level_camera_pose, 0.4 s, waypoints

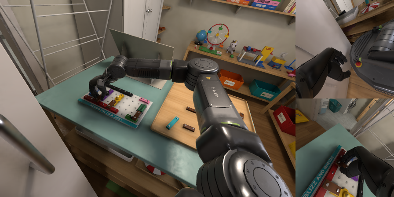R -185 440 470, -2 100 1, -94 -3 34, 15, tips 16 32 124, 24 62 125, 6 61 126, -10 42 56, -22 42 51. L -137 806 -315, 9 99 15, 21 13 -97, 31, tips 15 -23 124, 21 -70 126, 4 -70 125, -12 -71 122, -28 -73 109. Base. Head -45 34. Camera 1245, 9 66 74, 99 -14 0
R454610368498600501406497534015t500500500i500500500m500500500r500500500l500500500 L466701171509599515521513403031t500500500i500500500m500500500r500500500l500500500 B500500500 E500500

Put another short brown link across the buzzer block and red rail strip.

R454612368498600501406497534001t501520493i499491497m499489495l501500500 L466701171508599515521513403031l500499500
